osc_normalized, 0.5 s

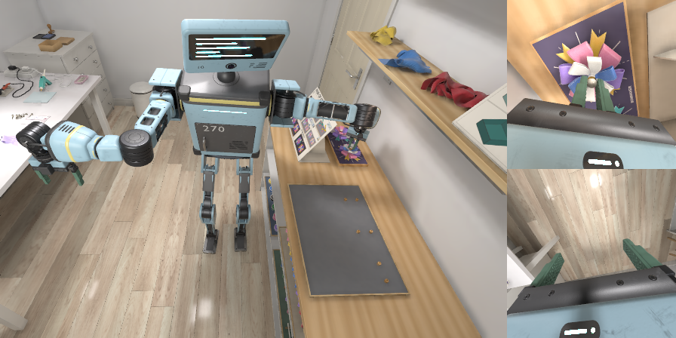R 376 -580 227, 0 0 -100, 0 100 0, 110. L -135 726 73, 0 0 -100, -51 -86 0, 17. Base. Camera 1035 61 969, -72 6 -69, 1 100 8

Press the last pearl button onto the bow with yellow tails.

[0.000, 0.000, 0.000, 0.000, 0.000, 0.000, -1.00, -0.001, 0.000, -0.060, 0.000, 0.000, 0.000, 1.00, 0.000, 0.000, 0.000]
